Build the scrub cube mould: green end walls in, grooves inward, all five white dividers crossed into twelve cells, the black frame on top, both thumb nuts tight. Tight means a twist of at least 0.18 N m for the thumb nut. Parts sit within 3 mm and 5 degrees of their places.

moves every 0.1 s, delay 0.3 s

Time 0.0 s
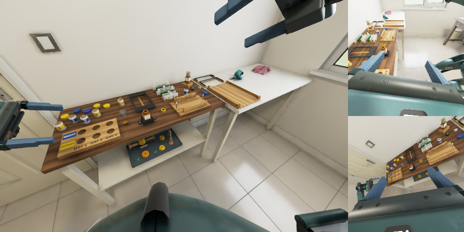C541 R533507328443552564582539542110e615533291 L416558310585536539534519408110e373570221

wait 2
L500501503501499501500
L499502507502498502500
L498503511504497503500
L497504515506496504500
L497505519508495505500
L496506523510493507500
L495506526512492509500
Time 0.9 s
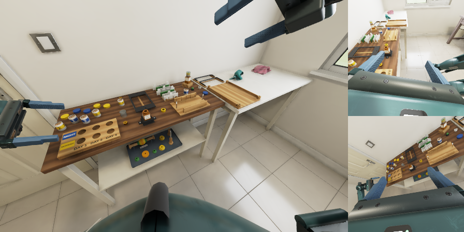C541 R533507328443552564582539542110e615533291 L416559314582537543536524410110e372569221

L493506529514492511500
L492505532516492513500
L491503534518491514500
L490500534520491516500e499499507
L489496535523491519500e499497508
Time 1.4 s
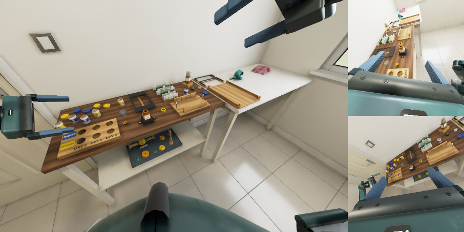C541 R533507328443552564582539542110e615533291 L413562327570538560541548422110e372570224

L489491535525491522500e499497509
L491485534528492525500e500498511
L494479531530493528500e500499512
L498472528532494530500e500498513
L503466522533495531500e500498513
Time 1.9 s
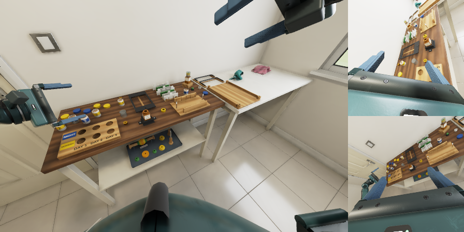C541 R533507328443552564582539542110e615533291 L408560345548528583529585455110e372570229

L508461516534496532500e500497513
L515458510534497533500e500496514
L521456504534498534500e500495515
L527455498534499534500e500495515
L533457493534500534500
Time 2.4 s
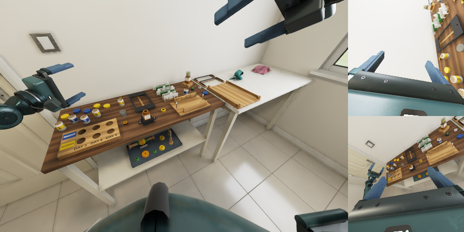C541 R533507328443552564582539542110e615533291 L409544357532496595477597512110e372569236

L539461488534501535500
L543466483534502535500
L547472478534503535500e500489514
L550480475535504536500e501490515
L551489472534505537500e501489514
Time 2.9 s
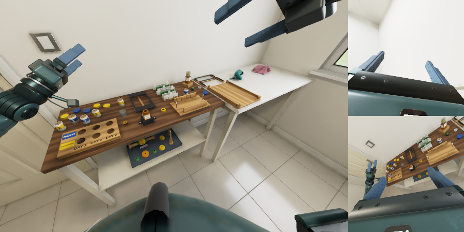C541 R533507328443552564582539542110e615533291 L426522355545463581431543558110e373566244

L551499471534506537500
L549508471533507537500
L545518473532507537500
L539526475531507537500e501487512
L533533478530508538500e501488511
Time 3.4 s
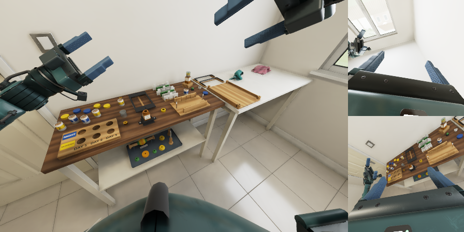C541 R533507328443552564582539542110e615533291 L452515341577462551437456563110e373561251

L525538482529508538500
L517541487527508537500
L509543492525508536500
L501543497523507535500
L494541501522506535500
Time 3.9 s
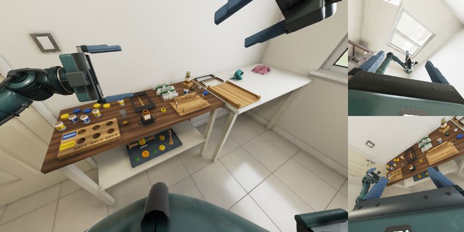C541 R533507328443552564582539542110e615533291 L469530329596501527494404527110e373553257

L488538504520506534500
L482533508518505532500e501484505
L478529511516504530500e500484503
L475524512515503529500e500485502
L474519513513503528500
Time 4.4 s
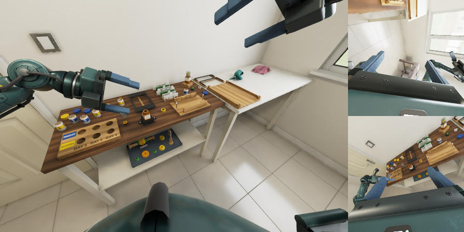C541 R533507328443552564582539542110e615533291 L468551329583549526553417486110e374547261

L473514513512502525500
L473511513510501523500
Re500501500 L475507512509500520500e501490501
L477504511508500518500e501488501
L479501509507500515500
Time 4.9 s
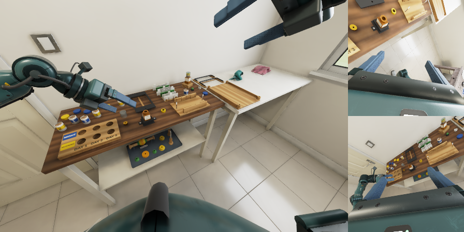C541 R533508328443552564582539542110e616534291 L455563336554575538584457466110e374541263

L483499508505500513500
L486500506504500510500
L490500505503500508500
L493500502502500505500
L497500501
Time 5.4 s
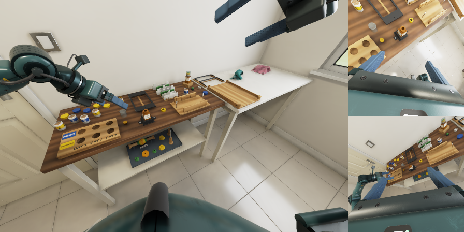C541 R533506328443552564582539542110e616533291 L444563341531582548592487462110e375535263

hold
hold
B502499499
B509497498
B518493496
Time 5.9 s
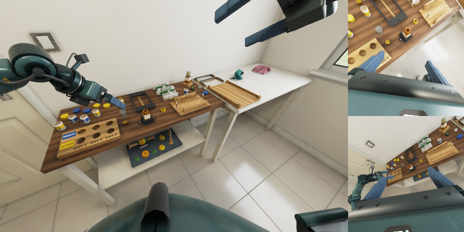C541 R533506328443552564582539542110e616533291 L442563342526582550592494462110e375535263

B528488493
B538484490
L501500501 B546481489
B552479487
B557477486
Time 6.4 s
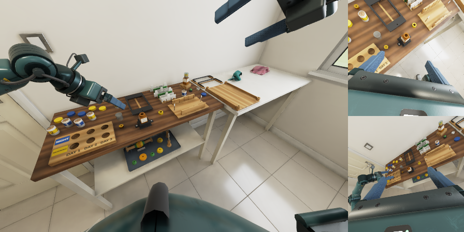C541 R533506328443552564582539542110e615533289 L442563342526582550592493462110e374535261

B562475484
B565473484
B566472484
B565473484
B563474484
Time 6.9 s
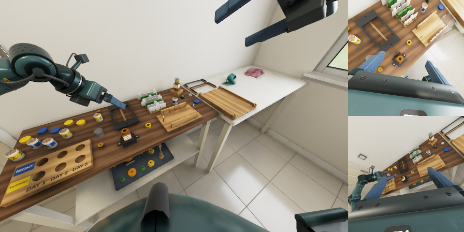C541 R533506328443552564582539542110e614533288 L442563342526582550592493462110e374535259

B559476485
B554478486
B548480488
B541483490
B533487492
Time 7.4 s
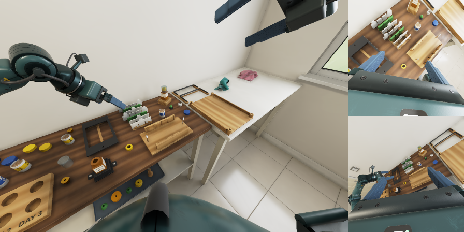C541 R533507328443552564582539542110e614533288 L442563342526582550592493462110e374535259

B524491494
B514494497
hold
hold
hold
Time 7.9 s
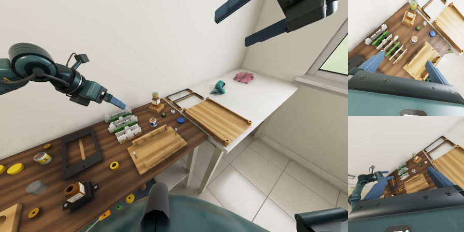C541 R533507328443552564582539542110e615533290 L442563342526583550592493462110e375535262

hold
hold
hold
hold
L498510505497504503460
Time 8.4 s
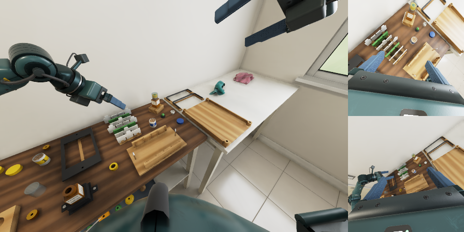C541 R533507328443552564582539542110e616533291 L442563342526582550592494462110e375535263

L496521510493509507460
L494529514490512509460
L493530515489512510460
L492531515489513510460
L493531515490513510460
L492531516490513510460
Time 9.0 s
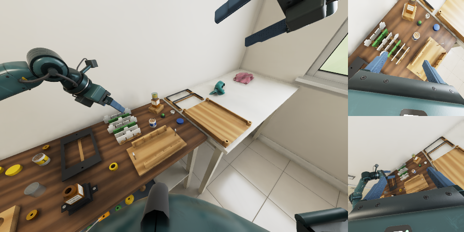C541 R533506328443552564582539542110e616533291 L441570345524588540588497453090e378536268

L492530516490513510460
L492530516489513510466
L492529515490512510500
L492529515490512510500
L493529513492511509500
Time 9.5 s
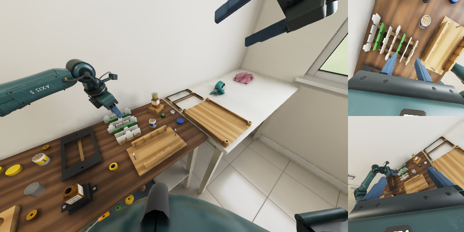C541 R533506328443552564582539542110e616533291 L437586353514597518575501434045e387539281

L496527509495507506500
L497522504498503503500
L499513501
L500506500
hold
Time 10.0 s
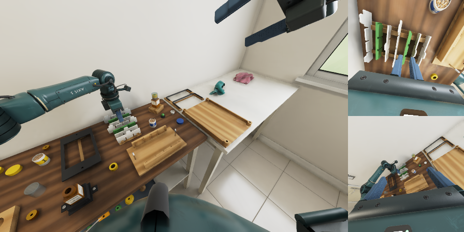C541 R533507328443552564582539542110e615533291 L433602360501600501561500420020e401543292

hold
hold
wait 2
L502507501
L504514501500499499500
L504518501
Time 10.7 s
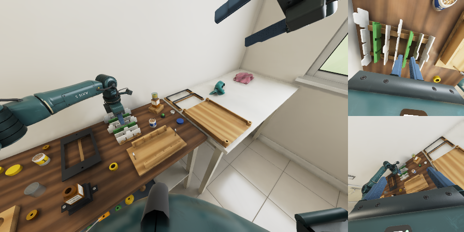C541 R533506328443552564582539542110e616533291 L433605361500600500560500420020e402544292

L502518501500500499500
L501517500
L500515499501500499481
L500509500
L500504500500500500500
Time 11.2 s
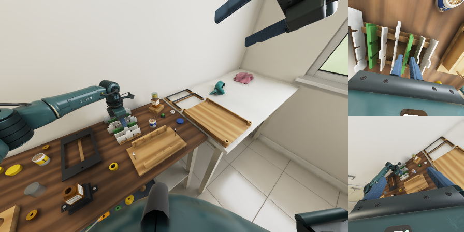C541 R533506328443552564582539542110e616533291 L434613361502600500561499420020e403547293

hold
L500502500
hold
hold
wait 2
L500490499
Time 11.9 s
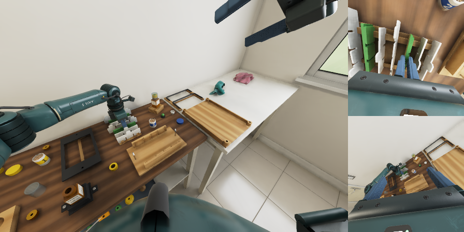C541 R533506328443552564582539542110e615533291 L434616361502600501560500420008e403549293

L500476499
L501459500
L504452499500503500500
L512460498500509500500
L522476495500515500500
L527489494500519500500
L527496494500520500500
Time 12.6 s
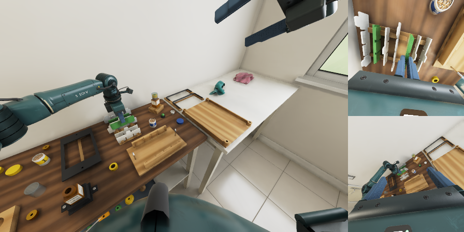C541 R533506328443552564582539542110e616533291 L435602361502600501559500420008e402543293

L527500493499520500500e510496507
L527501493499519500500
L527500494500519500500
L527500494500519500500
L527500494500519500500
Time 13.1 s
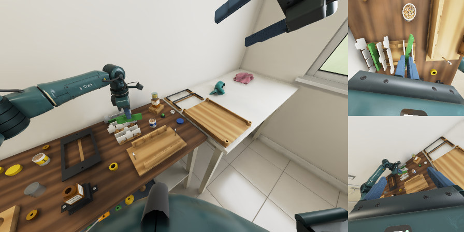C541 R533506328443552564582539542110e616533291 L448595358502600500531500405008e405540295

L527500493500520500500
L527500493500520500500
L527500493500519500500
L527500494500519500500
L527500494500519500500
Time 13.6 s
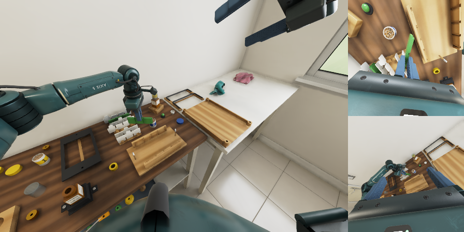C541 R533506328443552564582539542110e615533291 L462595354501600500496500400008e411539298

L527500494500520500500
L527500493500520500500
L527500493500519500500
L527500493500519500500
L527500494500519500500
